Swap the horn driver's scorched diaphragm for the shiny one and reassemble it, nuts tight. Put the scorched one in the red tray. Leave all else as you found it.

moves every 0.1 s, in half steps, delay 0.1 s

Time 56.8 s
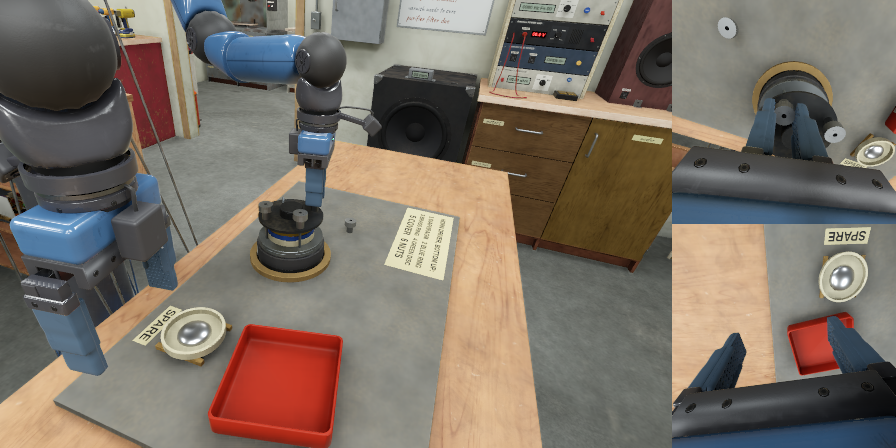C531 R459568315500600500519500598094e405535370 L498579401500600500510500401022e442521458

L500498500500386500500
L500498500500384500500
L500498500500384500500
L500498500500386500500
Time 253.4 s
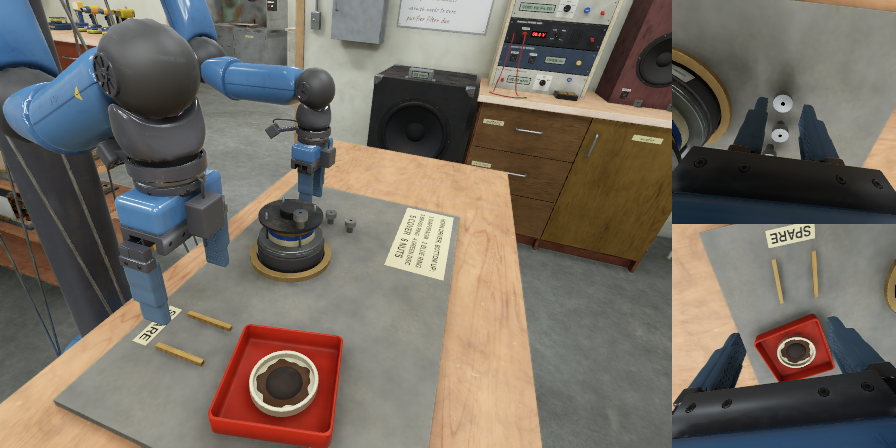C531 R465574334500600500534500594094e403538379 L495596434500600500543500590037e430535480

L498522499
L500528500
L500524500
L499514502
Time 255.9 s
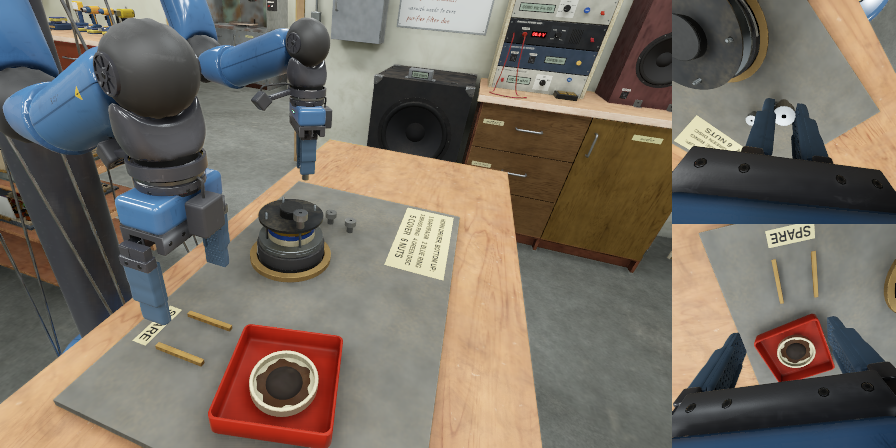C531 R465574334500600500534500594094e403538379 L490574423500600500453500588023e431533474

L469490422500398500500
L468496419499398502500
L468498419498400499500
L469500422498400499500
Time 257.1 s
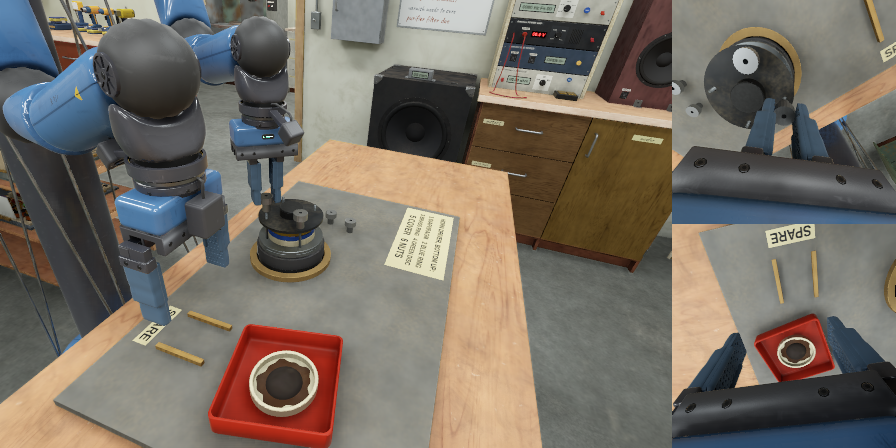C531 R465574334500600500534500594094e403538379 L478575392500600500409500459023e432525457

hold
L500504500
L500508500
L499508502
L499506502
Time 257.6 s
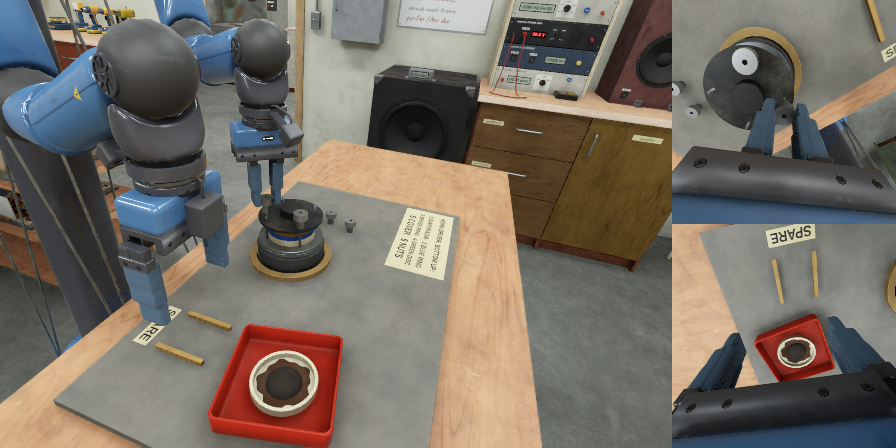C531 R465574334500600500534500594094e403538379 L478576391500600500409500460023e432525457

L499506502
hold
L500500500
hold
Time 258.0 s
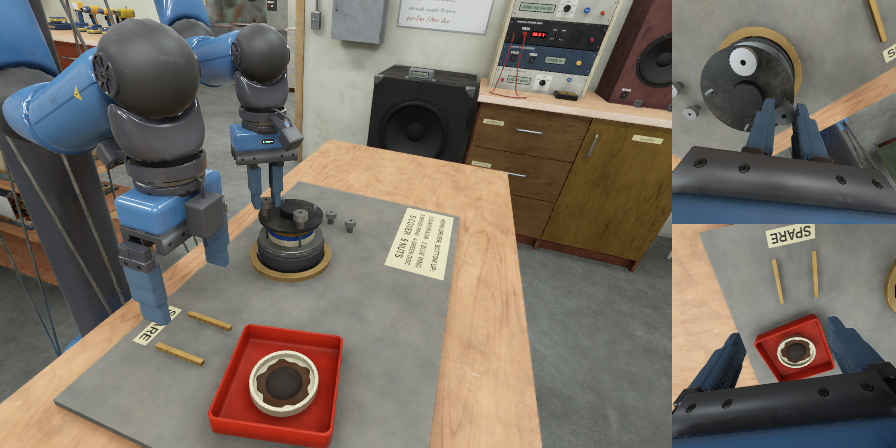C531 R465574334500600500534500594094e403538379 L478577392500600500409500460023e432525457

hold
hold
L500506500
L500510500500506500500
L500506500500548500500
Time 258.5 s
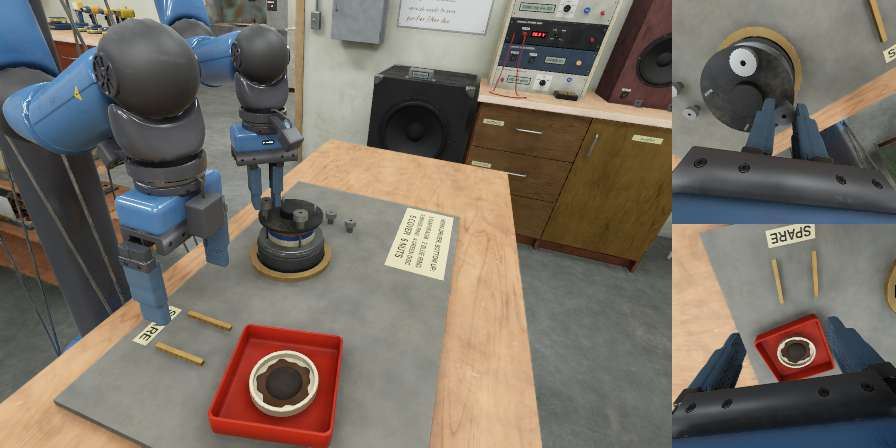C531 R465574334500600500534500594094e403538379 L478578392500600500408500460023e432525457

L500502500500594500500
L500502500500612500500
L500502500500616500500
L500502500500616500500
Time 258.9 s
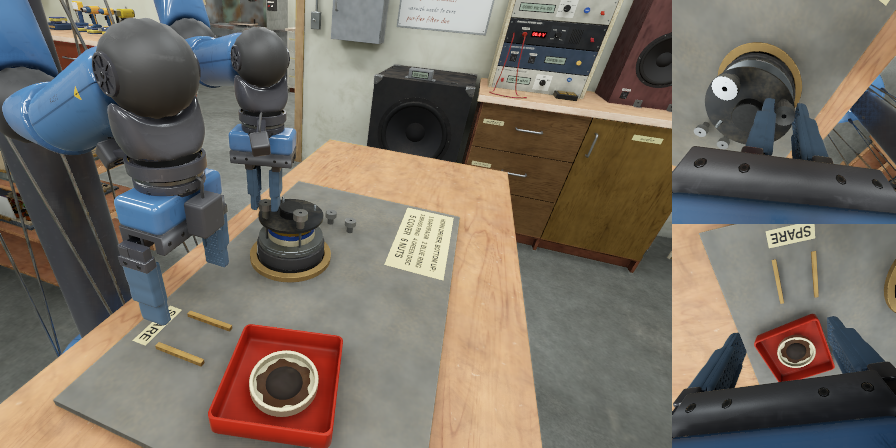C531 R465574334500600500534500594094e403538379 L478578391500600500404500528023e432525457

L500502500500614500500
L500502500500616500500
L500502500500616500500
L500502500500616500500
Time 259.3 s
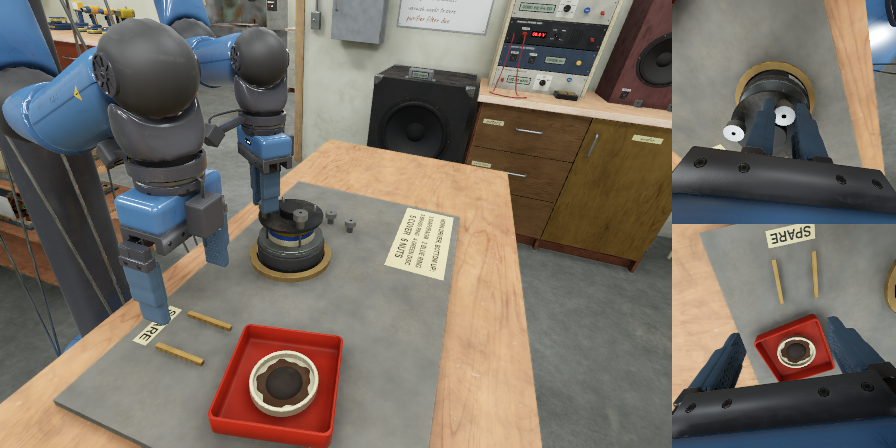C531 R465574334500600500534500594094e403538379 L478578391500600500461500592023e432525457

L500502500500616500500
L500502500500616500500
L500502500500616500500
L500502500500616500500
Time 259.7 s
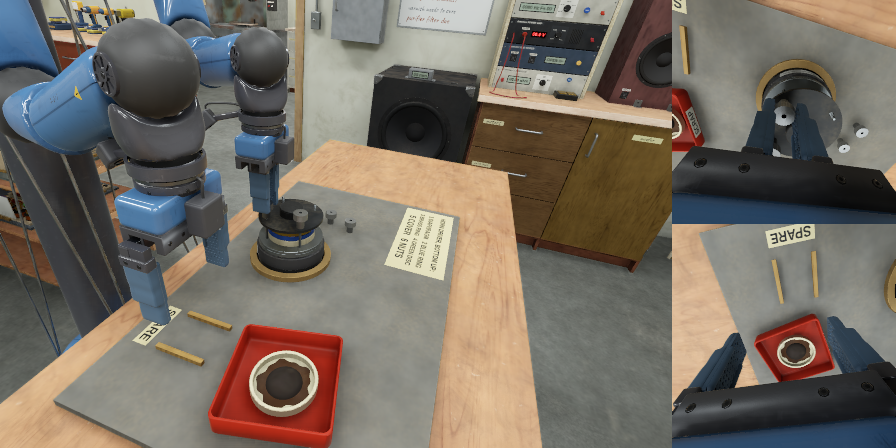C531 R465574334500600500534500594094e403538379 L478578392500600500547500588023e432525457

L500500500500616500500
L500500500500614500500
L500500500500614500500
L500500500500616500500
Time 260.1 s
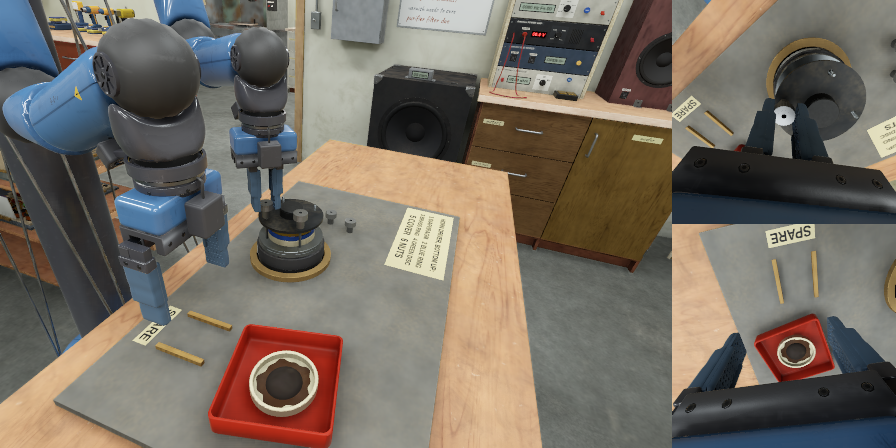C531 R465574334500600500534500594094e403538379 L478578392500600500598500519023e432525457

L500500500500616500500
L500500500500616500500
L500500500500616500500
L500500500500616500500
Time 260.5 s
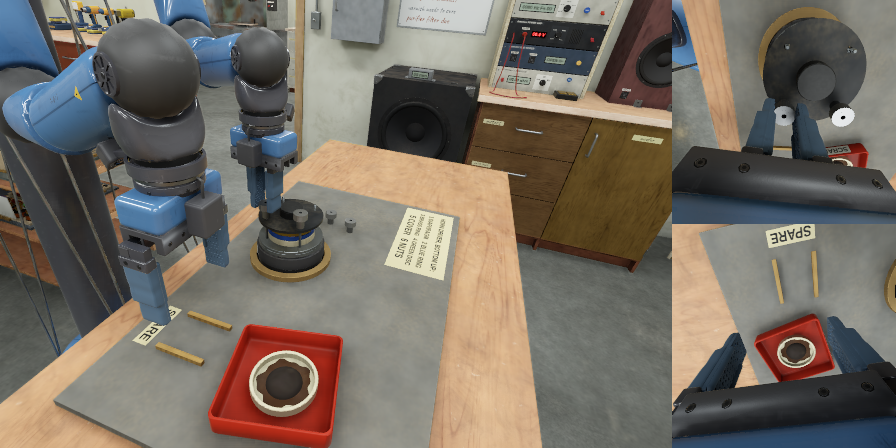C531 R465574334500600500534500594094e403538379 L478578392500600500576500435023e432525457

L500500500500606500510
L500500500500566500507
hold
hold
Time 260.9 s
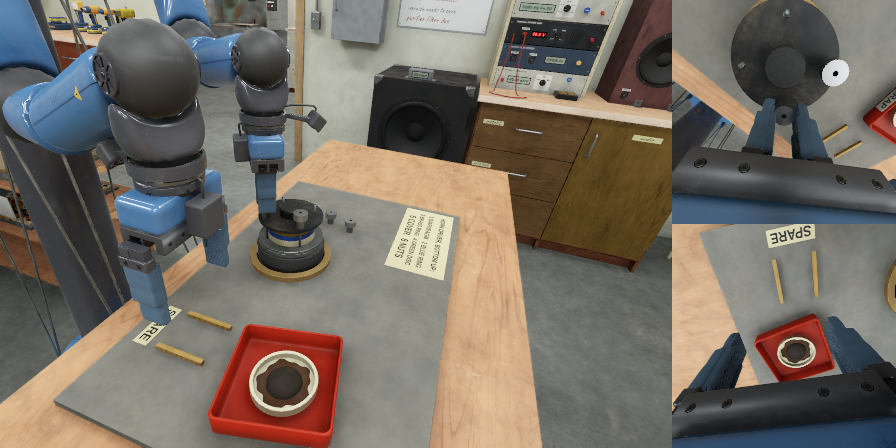C531 R465574334500600500534500594094e403538379 L478578392500600500524500403029e432525457

L500500500500500500500
hold
hold
L499498502500450500500
L499498502501402498500
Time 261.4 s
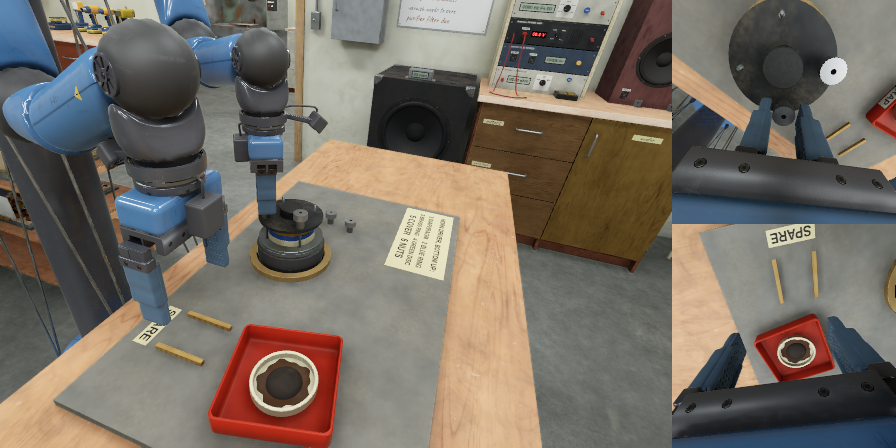C531 R465574334500600500534500594094e403538379 L478578392500600500539500408030e432525457

L500500500501386498500
L500500500500384500500
L500500500498384499500
L500500500498384499500
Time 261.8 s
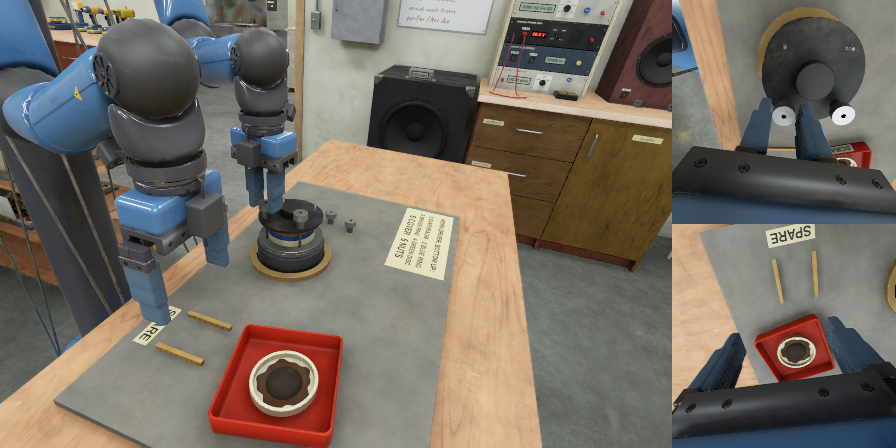C531 R465574334500600500534500594094e403538379 L478578392501600500596499471030e432525457

L499500502500386500500
L500498500499386502500
L500498500499384502500
L500500500500384500500
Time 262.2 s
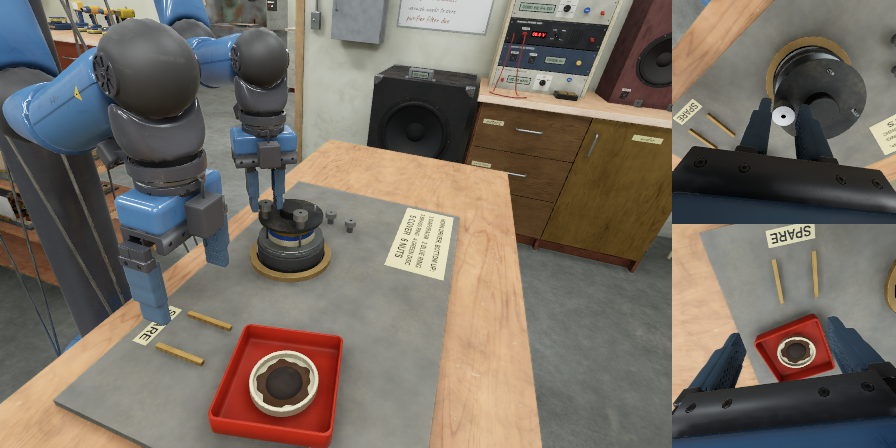C531 R465574334500600500534500594094e403538379 L478578392500600500583500556030e432525457

L500500500500386500500
L498498499500386500500
L499498502500384500500
L499500502500384500500
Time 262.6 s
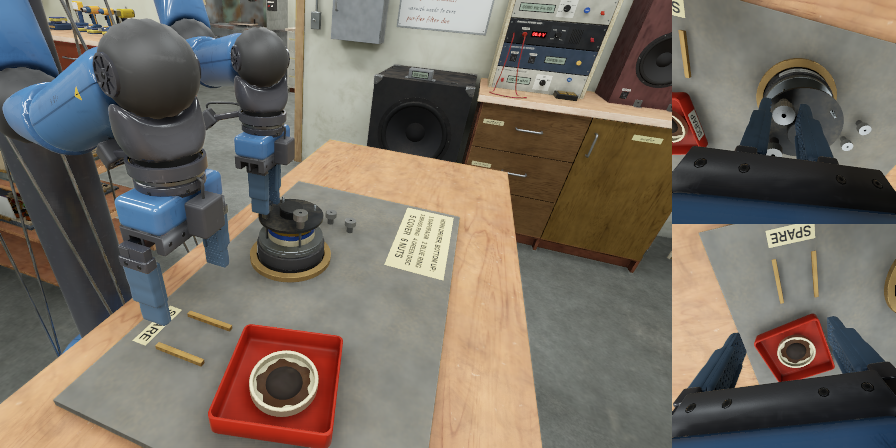C531 R465574334500600500534500594094e403538379 L478578392500600500508500600030e432525457

L500500500498384499500
L500500500498384499500
L500500500500384500500
L500500500500386500500
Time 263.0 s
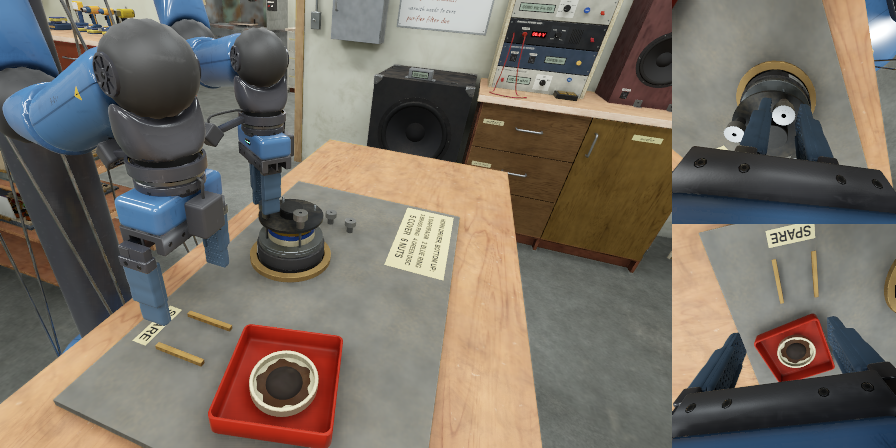C531 R465574334500600500534500594094e403538379 L478578392500600500428500569030e432525457

L498498499500386500500
L497500501500384500500
L500500500498384499500
L500500500498392499470
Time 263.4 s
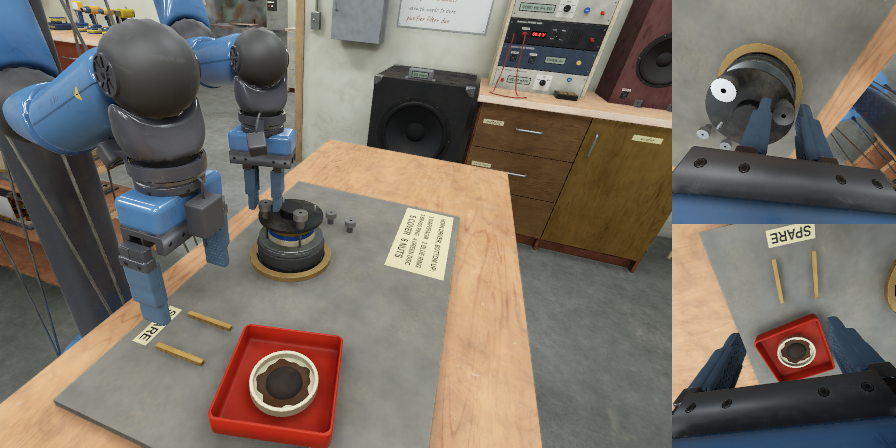C531 R465574334500600500534500594094e403538379 L478578392500600500401500488030e432525457

L500498500500434500500
L500498500500478500500
hold
L500500500500508500500
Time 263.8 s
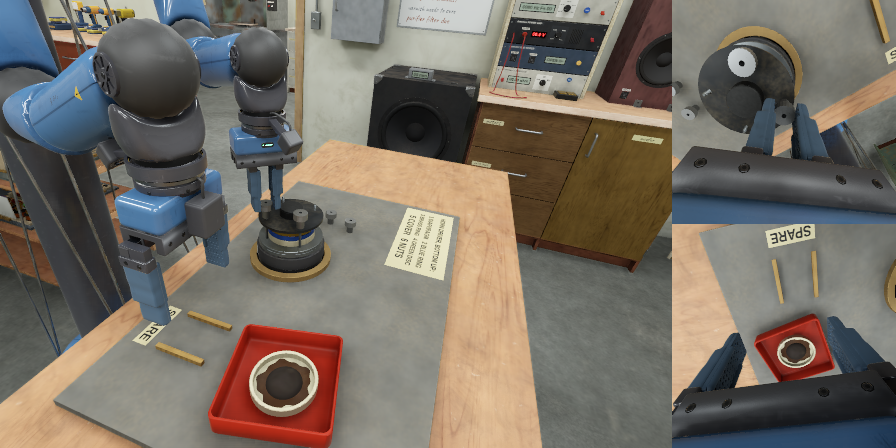C531 R465574334500600500534500594094e403538379 L478578392500600500409500460022e432525457

L500500500500550500500
L500500500500594500500
L500500500500612500500
L500500500500614500500
